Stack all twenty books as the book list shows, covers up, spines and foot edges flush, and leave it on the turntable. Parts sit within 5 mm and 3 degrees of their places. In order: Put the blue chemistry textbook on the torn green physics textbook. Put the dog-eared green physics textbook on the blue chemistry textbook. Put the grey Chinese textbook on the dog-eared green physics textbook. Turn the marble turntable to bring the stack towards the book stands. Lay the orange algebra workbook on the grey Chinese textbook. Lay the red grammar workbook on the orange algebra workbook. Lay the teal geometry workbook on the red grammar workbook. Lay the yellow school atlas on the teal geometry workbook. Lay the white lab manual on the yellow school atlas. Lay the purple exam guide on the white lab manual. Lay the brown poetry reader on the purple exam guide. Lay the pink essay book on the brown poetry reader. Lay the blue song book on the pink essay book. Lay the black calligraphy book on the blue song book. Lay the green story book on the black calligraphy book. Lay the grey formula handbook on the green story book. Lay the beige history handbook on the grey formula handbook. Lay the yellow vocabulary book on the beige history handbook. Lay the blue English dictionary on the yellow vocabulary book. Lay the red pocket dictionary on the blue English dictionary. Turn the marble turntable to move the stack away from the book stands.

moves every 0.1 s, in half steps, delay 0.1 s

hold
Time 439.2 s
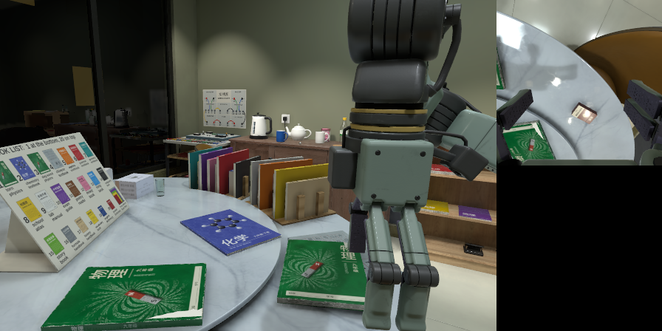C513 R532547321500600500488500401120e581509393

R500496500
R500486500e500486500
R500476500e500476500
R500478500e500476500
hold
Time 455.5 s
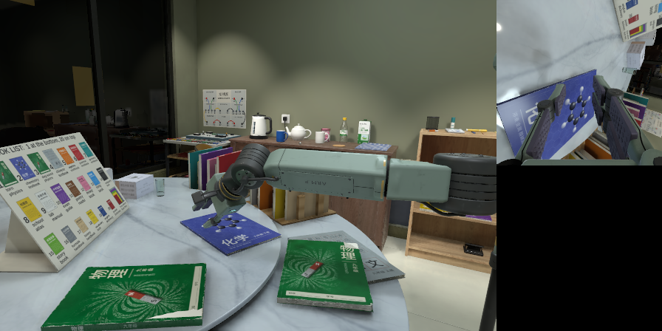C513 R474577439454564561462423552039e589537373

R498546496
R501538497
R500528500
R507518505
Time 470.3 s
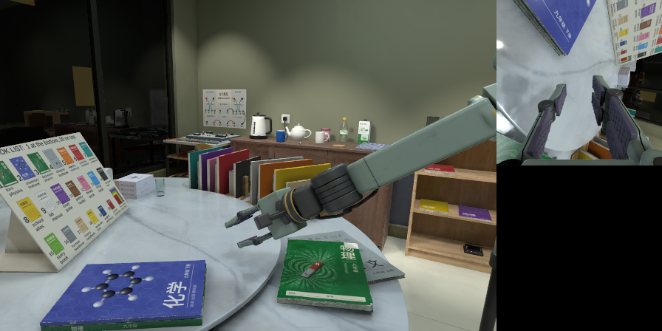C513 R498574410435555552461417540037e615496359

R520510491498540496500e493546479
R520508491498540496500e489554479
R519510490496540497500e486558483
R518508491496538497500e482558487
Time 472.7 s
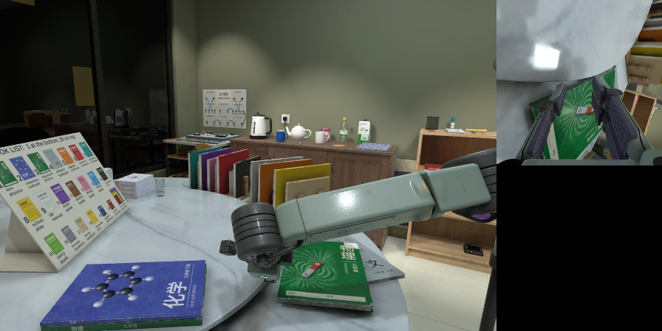C513 R515591403517565574514424563037e592534368

R507516496501498502500
R512506493500496500500e516486480
R518500488500492500500e529476466
R524498485500488500500e534472457
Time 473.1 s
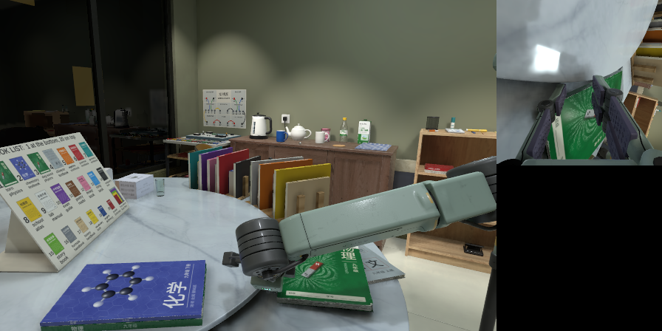C513 R516595403515564575513424563037e595533364

R530498479500484500500
R533500478500480500500
R533500478500480500500
R534500479502480499500
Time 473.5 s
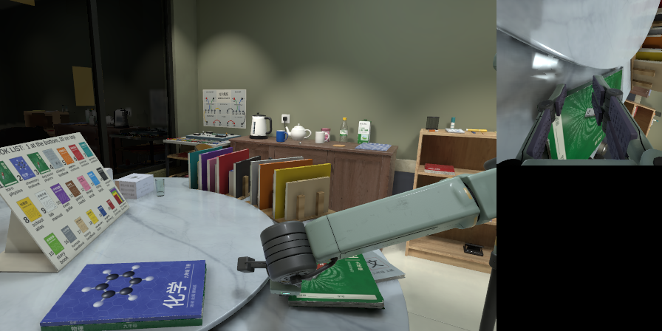C513 R521595399507565576507424564037e603528355

R535500481502480499500
R536498483500480500500
R537498485500480500500
R537500485500480500500
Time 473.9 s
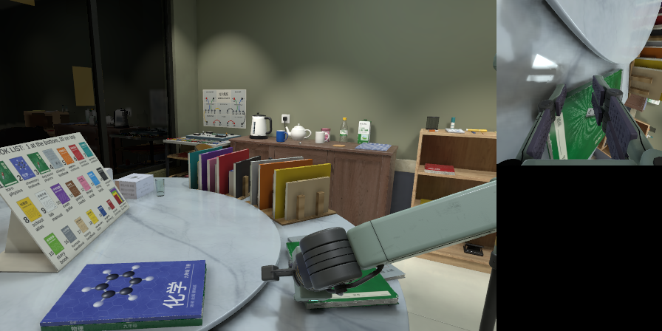C513 R528595395496564577497423564037e615523346

R537500485500482500500
R538500486500482500500
R539500488502480499500
R540500490502480499500e553470485
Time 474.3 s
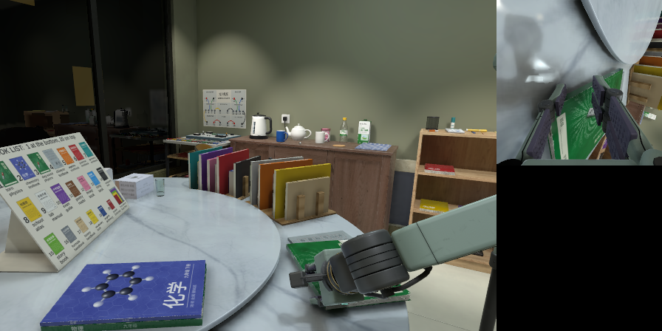C513 R536595392486564575489423563037e627518341

R539498493499480498500e552470488
R540500494499482498500e555484484
R540500494500480500500e562494480
R538500495500480500500e558494485
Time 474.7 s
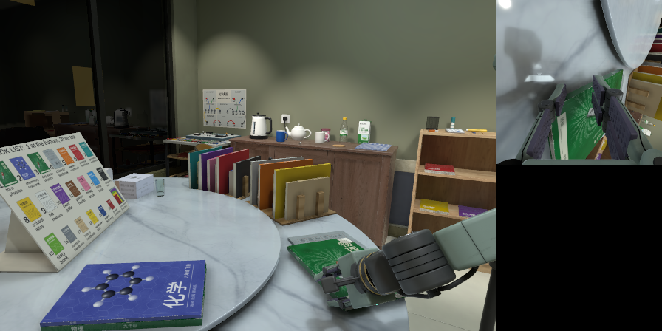C513 R544595391475565572479424561037e639513337

R538500498500482500500e554484491
R538500498500482500500
R533500498500484500500
R528500501502486499500e541494496
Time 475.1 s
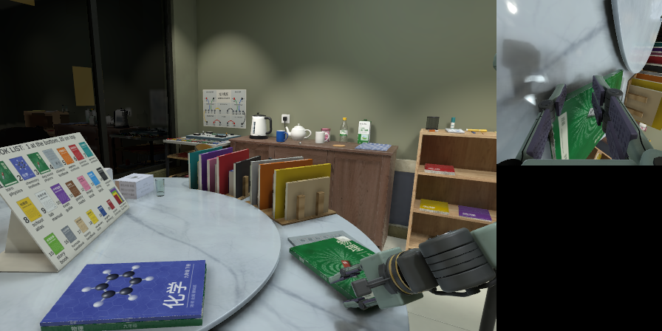C513 R552595390465564568471424558037e650510335

R519500501502492499500e531504495
R512498501500494500500e522506495
R501488497
R494474497
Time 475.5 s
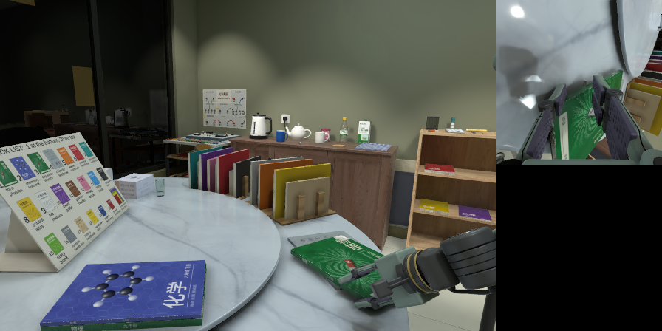C513 R556595390460564565467423555037e657510334

R493456495e513490502
R496444497e522496499
R500460500e520502499
Re506502499
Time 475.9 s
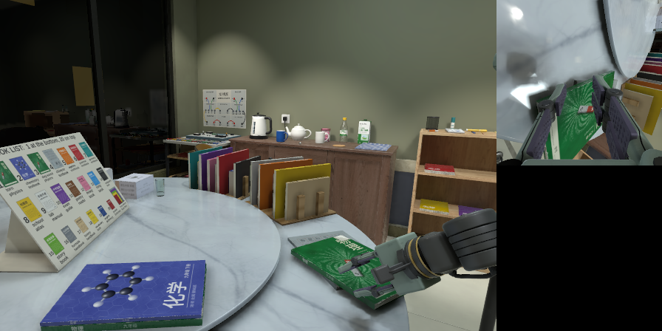C513 R555587389460564565467424555037e660508334

hold
hold
R539502501505500502500
R577504504510500506500
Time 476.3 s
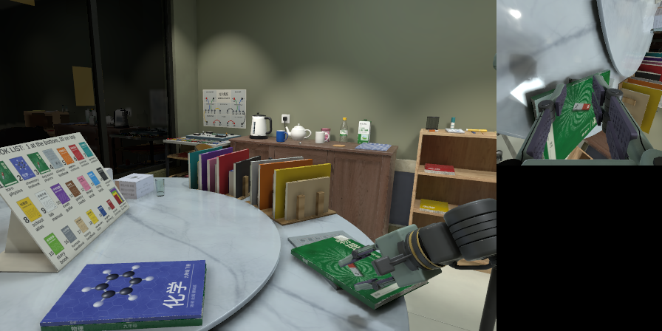C513 R555585390460564565467423555037e661508334

R602506504516500509500
R606506507520500512500
R608506506525500514500
R606504507527502517500
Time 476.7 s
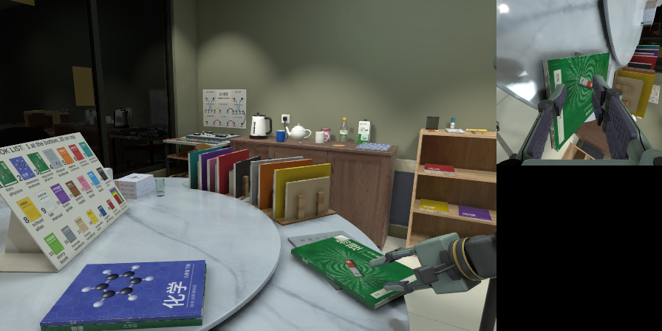C513 R576586391455553572472415545037e689519333

R601506507530502518500
R597508507530502518500
R578508506526502515500
R558510503520502512500e559552534
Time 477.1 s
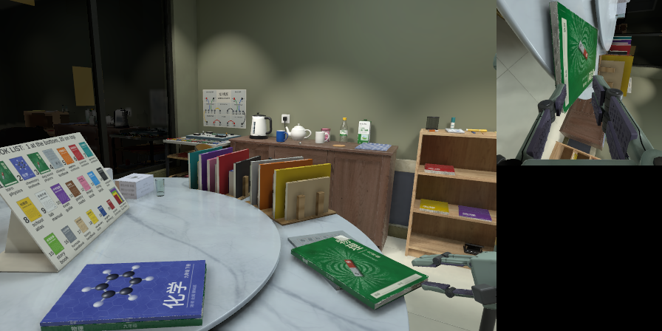C513 R594587392450535580482406530037e709534339

R531508504513502507500
hold
hold
R500500500
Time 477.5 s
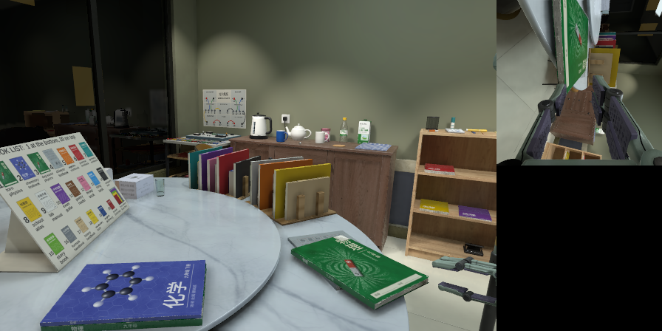C513 R602588393449523583488403520037e718541344

hold
hold
R499520507508502502500
R498538517515502508500
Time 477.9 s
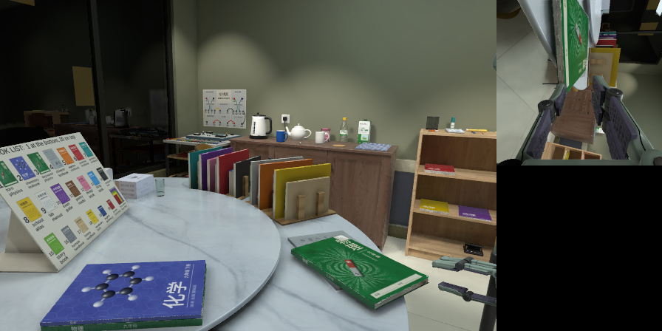C513 R602588393449523583488403520037e717541344

R495546525519502510500
R493540529515502510500
R487528534510502506500
R481516537
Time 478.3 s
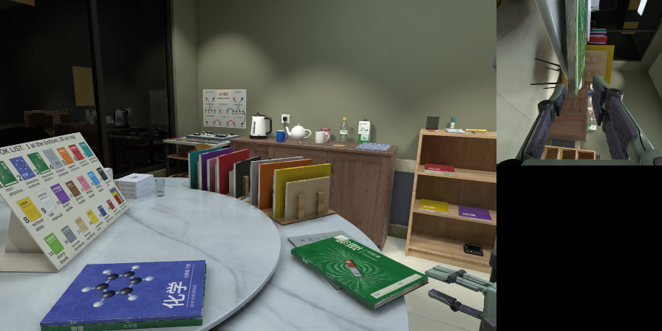C513 R601597398450510586495400508037e716555344

R479506536
R479504536
R481502533
R485500526500500500463
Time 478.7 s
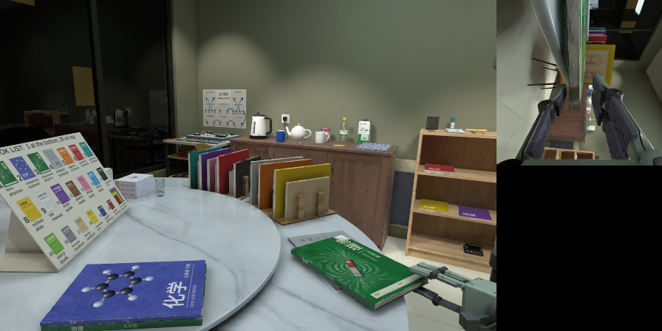C513 R596598406450509586495400507037e711561343

R491492516
R497484506503500501500
R500486500
hold
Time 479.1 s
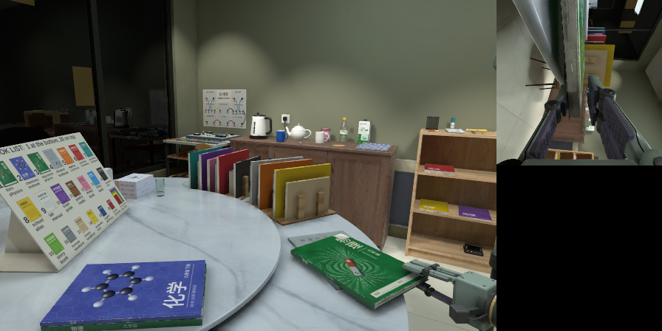C513 R595597408450508586495400506021e709561342

hold
hold
hold
hold
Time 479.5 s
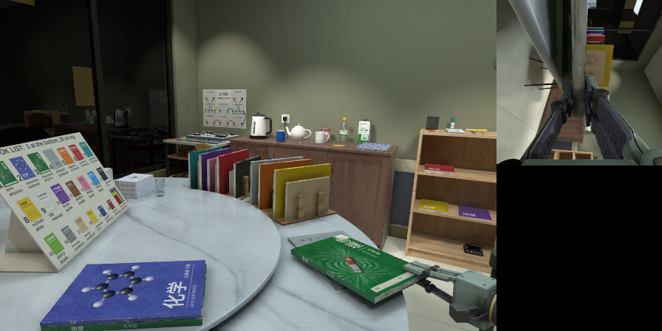C513 R595596408450507586495400506013e709561342

R500470500501500502500
R493442499502496504500
R457438500501486502500
R419450501503474501500
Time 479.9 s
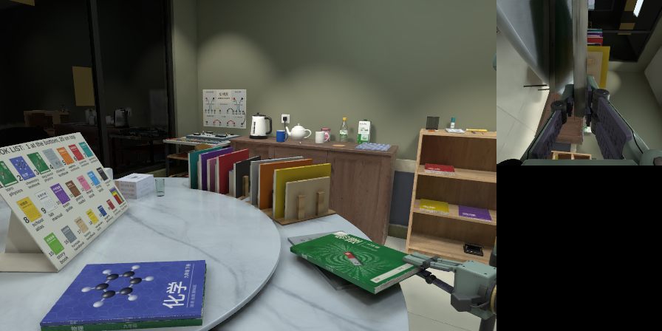C513 R593589408448508585495400507013e710558342

R393462503502468499500
R386468504500466500500
R387470506498466501500
R386470507499464503500
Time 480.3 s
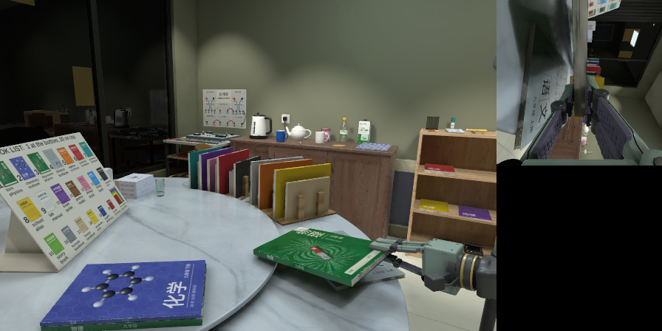C513 R569582409428512568489401506013e696556335

R385470510498466501500
R385474510500468500500
R385476510498468501500
R385480510498468501500
